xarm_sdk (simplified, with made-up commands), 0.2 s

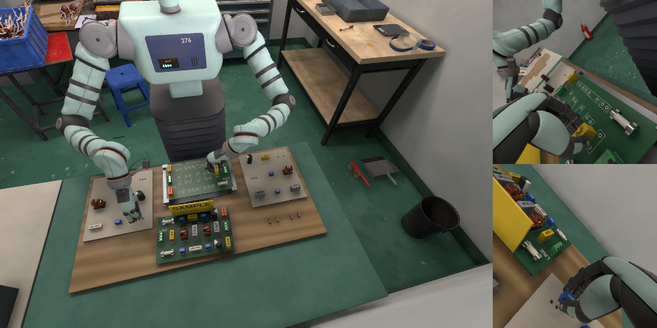R 526 -209 63, 0 0 -100, 100 1 0, 8, tips 13 29 104, 20 49 105, 6 49 105. L 404 66 72, -1 -3 -100, 6 100 -3, 9, tips 13 -28 104, 19 -50 105, 5 -49 105. Base. Camera 897 33 757, -57 17 -80, 23 97 5
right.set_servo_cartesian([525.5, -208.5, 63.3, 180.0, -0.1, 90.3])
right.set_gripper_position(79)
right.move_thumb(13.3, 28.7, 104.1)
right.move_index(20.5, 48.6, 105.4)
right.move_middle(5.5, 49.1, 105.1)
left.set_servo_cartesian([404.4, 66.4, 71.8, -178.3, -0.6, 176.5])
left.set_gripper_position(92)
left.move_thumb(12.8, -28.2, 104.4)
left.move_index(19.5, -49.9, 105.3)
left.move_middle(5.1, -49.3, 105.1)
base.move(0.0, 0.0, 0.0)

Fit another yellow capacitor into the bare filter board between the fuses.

right.set_servo_cartesian([525.4, -208.5, 63.3, 180.0, 0.0, 90.3])
right.set_gripper_position(0)
right.move_thumb(14.9, 39.6, 100.4)
right.move_index(18.5, 42.7, 103.4)
right.move_middle(5.2, 44.2, 103.1)
left.set_servo_cartesian([404.4, 66.3, 70.3, -178.3, -0.6, 176.6])
left.set_gripper_position(0)
left.move_thumb(13.2, -37.6, 101.8)
left.move_index(18.8, -45.0, 103.8)
left.move_middle(5.4, -44.7, 103.1)
base.move(0.0, -0.1, 0.0)
